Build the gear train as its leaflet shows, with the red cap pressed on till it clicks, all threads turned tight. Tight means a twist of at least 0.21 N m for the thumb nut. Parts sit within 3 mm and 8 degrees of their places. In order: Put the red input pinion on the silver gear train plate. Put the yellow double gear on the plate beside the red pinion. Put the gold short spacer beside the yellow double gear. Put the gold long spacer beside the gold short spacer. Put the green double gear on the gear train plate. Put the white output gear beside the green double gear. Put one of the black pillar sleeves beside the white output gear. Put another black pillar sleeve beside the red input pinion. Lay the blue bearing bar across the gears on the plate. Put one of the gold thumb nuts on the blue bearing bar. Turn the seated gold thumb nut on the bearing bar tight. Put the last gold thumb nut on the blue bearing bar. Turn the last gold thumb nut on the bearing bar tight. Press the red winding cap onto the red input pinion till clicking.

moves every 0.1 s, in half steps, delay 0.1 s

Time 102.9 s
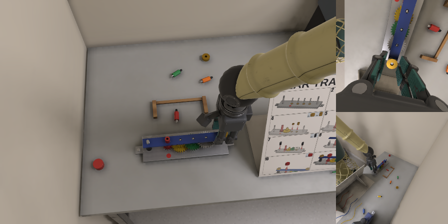C562 R535685332499600500482500598034e591527296

R498500499499386502500e574530561
R498500499500386500500e569536561
R500500500500386500500
R502502501500388500500e564544554
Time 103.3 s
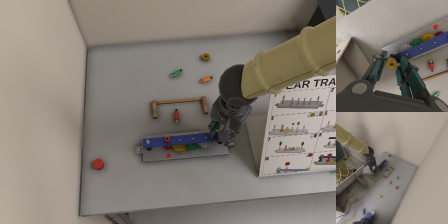C562 R535685332499600499413500549034e606533308

R500502500498388499500
R500500500498386499500e555548547
R500500500499386502500
R500500500499390502500e547548537
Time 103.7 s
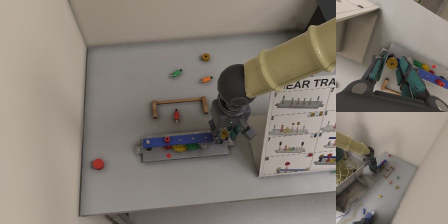C562 R535685332501600499406500465034e619543319

R498500499500426500500
R498500499500472500479
hold
hold
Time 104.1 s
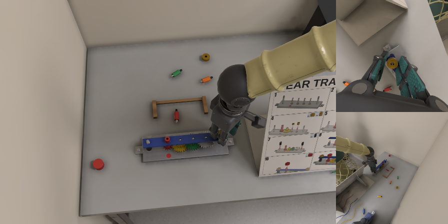C562 R535685332501600499430500428031e626550325

hold
R500500500500504500500
R500500500500540500500e487488490
R500500500500584500500
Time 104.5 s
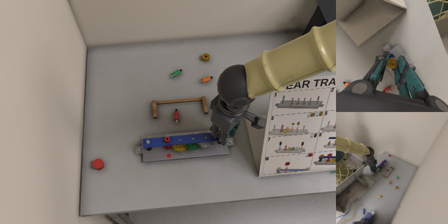C562 R535685332501600499427500432024e626549324

R500500500501608498500e455456464
R500500500501614498500
R500500500501614498500e441452453
R500500500501614498500e437454450
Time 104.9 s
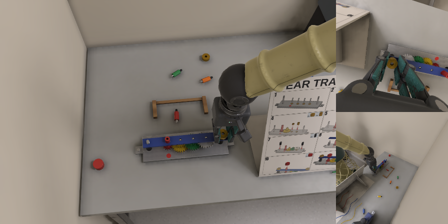C562 R535685332500600498400499495024e618541318

R500500500501614498500
R500498500501614498500e428460443
R498498499502614497500e429466441
R498498499501614498500
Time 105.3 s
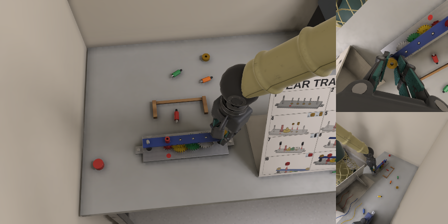C562 R535685332498600499441500580024e604532307

R498498499501614498500
R497498500501610498500e429480441
R497498500501574498500
R499498502503528500500
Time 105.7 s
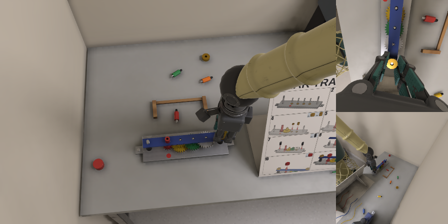C562 R535686332499600500519501598024e589527294

hold
hold
R497498500500498500511
hold
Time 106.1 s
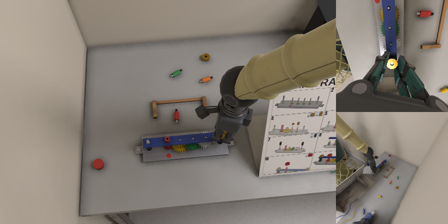C562 R535686332499600500525500597024e586526292

Re491496493
hold
R501500498500484500500
R503500500500450500500
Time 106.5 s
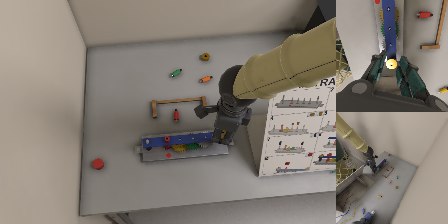C562 R535685332499600500523500597035e585526291

R502500501500420500500
R500500500500402500500
R500500500500392500500
R500500500500388500500e569526558
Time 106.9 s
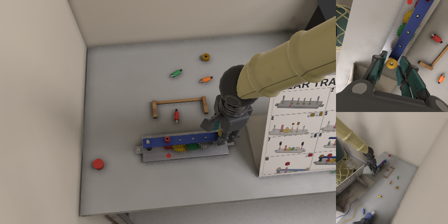C562 R535685332499600500461500592035e593528298

R500500500500386500500
R502500501498386499500e569538558
R501500498498388499500
R498500499499388502500e564544551
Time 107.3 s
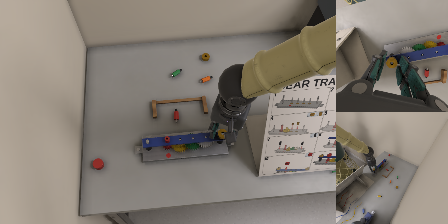C562 R535685332500600499404500529035e608534310

R498500499499386502500
R500502500500386500500e555550547
R500502500500390500500
R500500500498426499500
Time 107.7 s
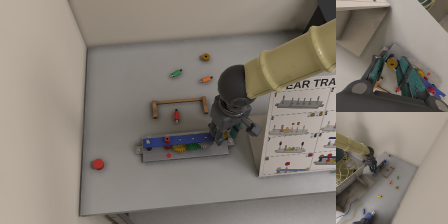C562 R535685332500600499411500455035e621544320

R500500500500472500479
hold
R498500499500500500500
hold
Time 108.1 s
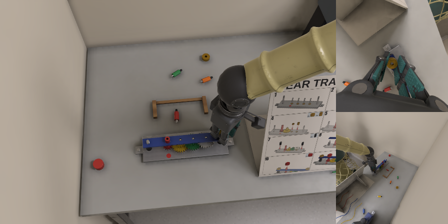C562 R535685332501600499430500428023e624548323

R500500500500504500500
R500500500500540500500e488488490
R500500500500586500500
R500500500501610498500e453456463
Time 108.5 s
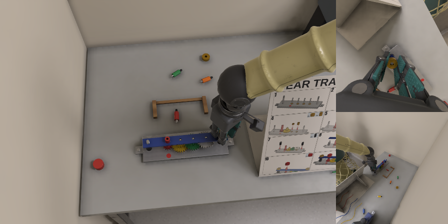C562 R535685332500600499417499445023e623547322

R500500500501614498500
R500500500501614498500e442454451
R500500500501614498500
R500498500501614498500e431458445
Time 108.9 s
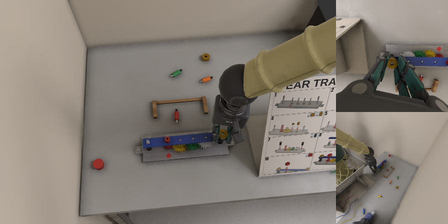C562 R535686332499600498404500528023e613538314

R498498499501614498500
R498498499501614498500e428468440
R498498499501614498500
R497498500501612498500e428478440
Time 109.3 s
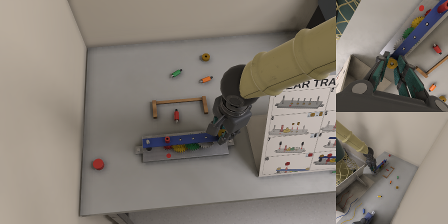C562 R535686332498600499460500592023e598530302

R497498500501610498500
R497498500501574498500e454490461
R497498500501528498500
hold
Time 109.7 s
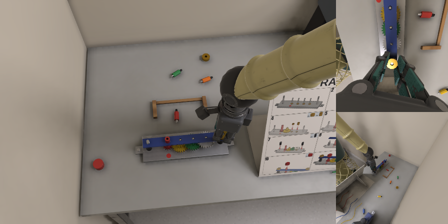C562 R535686332499600500524500597023e585526291

hold
R500500500500500500500
hold
hold
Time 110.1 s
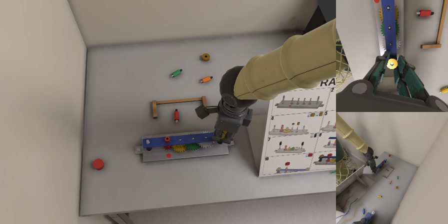C562 R535686332499600500526500597023e585526291

hold
R498500499500498500512
R498498499
R497498500
hold
R500500500500488500500
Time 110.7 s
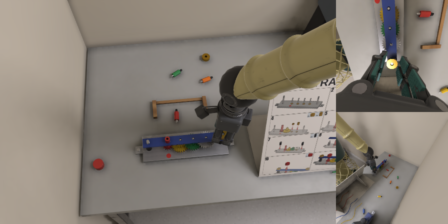C562 R535686332499600500525500597035e585526291

R500500500500446500500
R501500498500406500500e555512547
R503500500500388500500
R502500501500386500500e571524559
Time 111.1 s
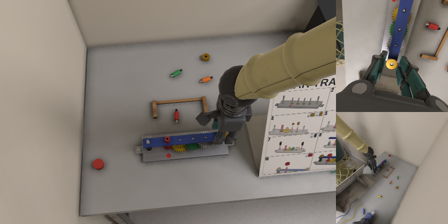C562 R535685332499600500497500600035e591527296

R500500500500386500500
R500500500497388500500
R500500500497388500500e567540556
R500502500500386500500e566544555
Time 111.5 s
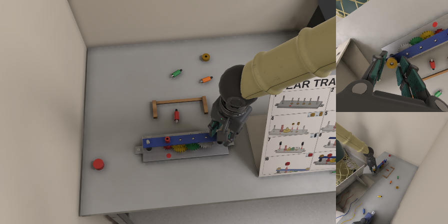C562 R535685332499600499421500562035e606533308

R500502500500386500500
R500500500500388500500e555546547
R500500500500388500500
R500500500498398499500e544544535
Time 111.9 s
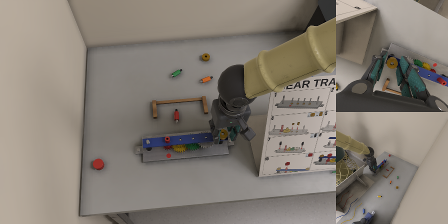C562 R535685332500600499405500469035e619543319

R500500500498438499500
R500500500500480500479
hold
hold
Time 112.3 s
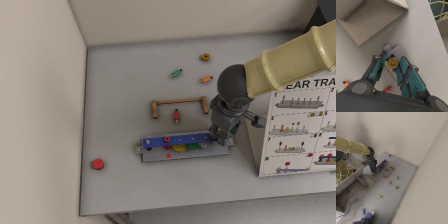C562 R535685332501600499431500428035e625549324

hold
R500502500500512500500
R500502500500554500500
R500502500500594500500e464462471
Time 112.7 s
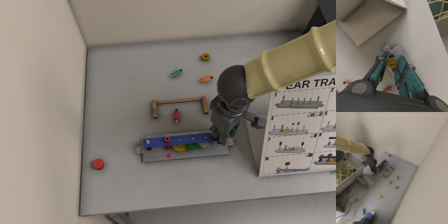C562 R535685332501600499428500430024e624548324

R500500500501612498500
R500500500501616498500e444452455
R500500500501616498500
R500500500501614498500e436456446
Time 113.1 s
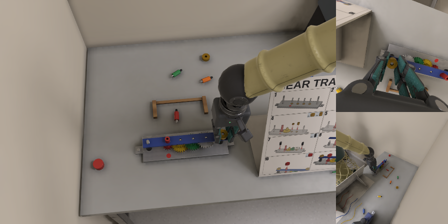C562 R535686332500600498400500502023e615540316

R500500500501614498500
R500498500501614498500e429464441
R498498499502612497500e428468443
R498498499502612497500
